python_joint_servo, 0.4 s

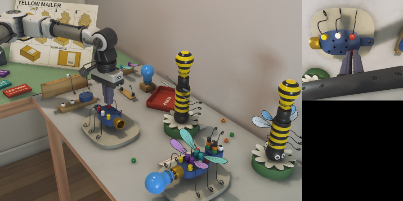R joints -54 88 91 120 -88 -90 -79, 656 -46 863, 0 -1 -100, -22 98 -1, 5. Torso joints 622. Base. Camera 134 -984 1493, 52 69 -51, 80 -60 0
arm.servo_j([-0.944, 1.530, 1.590, 2.101, -1.530, -1.571, -1.377])
arm.gripper.move(0.005)
torso.move(0.622)
base.move(0.000, 0.000, 0.000)

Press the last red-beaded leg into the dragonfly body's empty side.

arm.servo_j([-0.941, 1.508, 1.620, 2.092, -1.500, -1.556, -1.372])
arm.gripper.move(0.008)
